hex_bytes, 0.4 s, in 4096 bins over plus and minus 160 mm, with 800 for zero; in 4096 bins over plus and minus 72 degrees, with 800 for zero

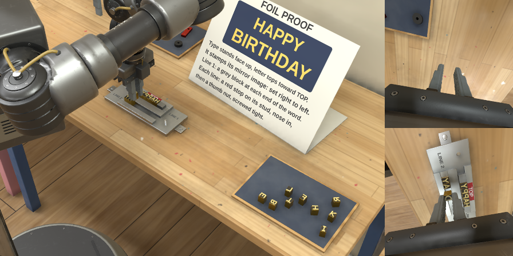R -145 990 1114, 0 100 0, 63 0 78, 15. L -262 936 1432, 0 100 0, -63 0 -77, 23. Base. Camera 1055, 0 71 70, 100 -1 0

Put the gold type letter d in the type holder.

7F47F28B4800800800FFF800800800800800800CA9800800800
